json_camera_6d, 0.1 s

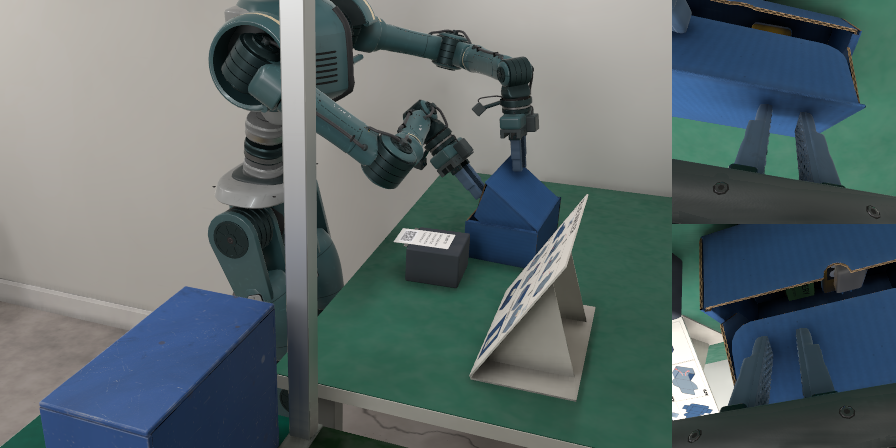R 316 -73 1776, 62 78 -3, 47 -34 82, 22. L 416 -136 1828, 12 94 32, 47 -34 82, 22. Base. Camera 753, 0 -92 -39
{"right": {"position": [0.316, -0.073, 1.776], "rotation": [-0.627, 0.524, 0.577, 0.469, -0.338, 0.816], "gripper": 0.022}, "left": {"position": [0.416, -0.136, 1.828], "rotation": [-0.874, -0.049, 0.484, 0.471, -0.335, 0.816], "gripper": 0.022}, "base": [0.000, 0.000, 0.000]}

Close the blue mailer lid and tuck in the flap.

{"right": {"position": [0.317, -0.065, 1.779], "rotation": [-0.626, 0.525, 0.577, 0.471, -0.336, 0.816], "gripper": 0.022}, "left": {"position": [0.409, -0.127, 1.837], "rotation": [-0.874, -0.051, 0.484, 0.471, -0.335, 0.816], "gripper": 0.022}, "base": [0.000, 0.000, 0.000]}
